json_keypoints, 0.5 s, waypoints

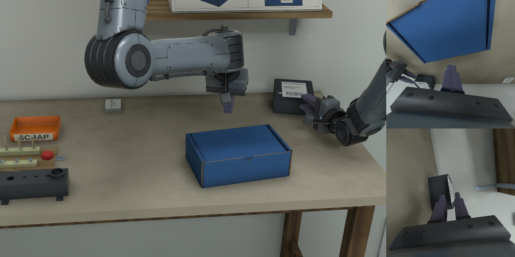R 376 -265 78, 98 21 -3, 3 1 100, 22. L 223 15 157, 38 -19 -90, 43 90 0, 0. Base. Camera -969 351 746, 87 -18 -47, -19 -98 2
{"right": {"points": [258.7, -290.4, 81.7, 375.3, -265.1, 56.9, 376.6, -264.9, 98.8]}, "left": {"points": [177.4, 37.4, 265.9, 227.6, 24.1, 157.3, 218.9, 6.1, 157.4]}, "base": [0.0, 0.0, 0.000]}

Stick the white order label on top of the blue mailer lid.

{"right": {"points": [297.5, -281.0, 80.3, 414.2, -255.8, 59.5, 415.2, -255.5, 93.4]}, "left": {"points": [178.5, 37.9, 265.8, 228.9, 24.6, 157.2, 220.2, 6.6, 157.3]}, "base": [0.0, 0.1, 0.000]}
